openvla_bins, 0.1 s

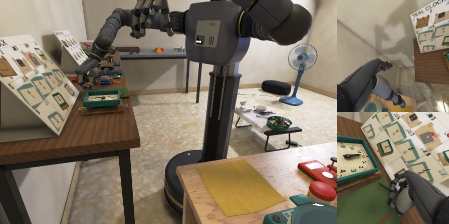R -362 -106 889, -2 91 40, -71 27 -65, 0, tips 17 36 107, 23 55 109, 7 45 64, -10 43 57, -21 40 55. L -35 -200 486, -2 92 40, 69 -28 67, 96, tips 15 12 123, 21 -106 124, 4 -106 125, -13 -107 122, -28 -104 102. Base. Camera 1166, 2 -92 -40

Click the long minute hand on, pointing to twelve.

128 125 126 128 141 134 1 128 128 128 128 128 128 128 128 128 128 128 128 128 128 128 128 128 128 128 128 128 255 128 128 128 128 128 128 128 128 128 128 128 128 128 128 128 128 128 128
